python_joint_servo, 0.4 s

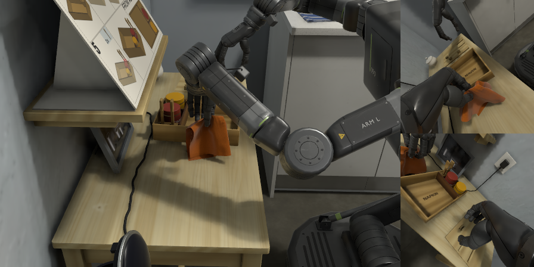R joints 96 65 -76 126 -114 75 -129, 481 -225 138, 0 0 -100, 98 20 0, 45, tips 15 17 125, 21 77 125, 4 77 125, -12 78 121, -28 80 109. L joints 76 19 -42 76 83 -97 -50, 557 69 107, 0 4 -100, 10 99 4, 0, tips 15 -38 125, 22 -52 126, 3 -52 126, -13 -47 122, -28 -49 110. Torso joints 173. Base. Camera 542 985 641, 3 -85 -53, -100 -4 0
right.servo_j([1.668, 1.132, -1.326, 2.195, -1.994, 1.307, -2.256])
right.gripper.move(0.045)
right.move_thumb(0.015, 0.017, 0.125)
right.move_index(0.021, 0.077, 0.125)
right.move_middle(0.004, 0.077, 0.125)
right.move_ring(-0.012, 0.078, 0.121)
right.move_little(-0.028, 0.080, 0.109)
left.servo_j([1.318, 0.329, -0.729, 1.323, 1.443, -1.696, -0.866])
left.gripper.move(0.000)
left.move_thumb(0.015, -0.038, 0.125)
left.move_index(0.022, -0.052, 0.126)
left.move_middle(0.003, -0.052, 0.126)
left.move_ring(-0.013, -0.047, 0.122)
left.move_little(-0.028, -0.049, 0.110)
torso.move(0.173)
base.move(0.000, 0.000, 0.000)

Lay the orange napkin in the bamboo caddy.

right.servo_j([1.666, 1.131, -1.327, 2.195, -1.996, 1.305, -2.256])
right.move_thumb(0.015, 0.016, 0.125)
right.move_middle(0.004, 0.076, 0.125)
right.move_ring(-0.012, 0.077, 0.121)
left.servo_j([1.357, 0.143, -0.870, 1.253, 1.328, -1.620, -0.752])
left.move_thumb(0.017, -0.055, 0.119)
left.move_index(0.021, -0.042, 0.122)
left.move_middle(0.004, -0.047, 0.123)
